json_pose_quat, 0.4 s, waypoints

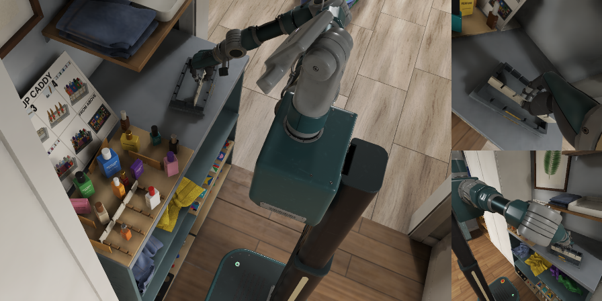R 447 -449 66, 2 -4 -100, 99 17 1, 0, tips 15 39 125, 23 54 125, 6 54 126, -10 42 59, -22 40 54. Base. Camera 42 571 1321, 15 -52 -84, -93 -36 6
{"arm": {"position": [0.447, -0.449, 0.066], "rotation": [0.022, 0.644, 0.765, -0.009], "gripper": 0.000, "thumb": [0.015, 0.039, 0.125], "index": [0.023, 0.054, 0.125], "middle": [0.006, 0.054, 0.126], "ring": [-0.010, 0.042, 0.059], "little": [-0.022, 0.040, 0.054]}, "base": [0.000, 0.000, 0.000]}

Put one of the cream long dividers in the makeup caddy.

{"arm": {"position": [0.447, -0.450, 0.051], "thumb": [0.016, 0.046, 0.123], "index": [0.023, 0.051, 0.124], "middle": [0.006, 0.050, 0.124], "ring": [-0.010, 0.041, 0.060], "little": [-0.021, 0.040, 0.054]}}
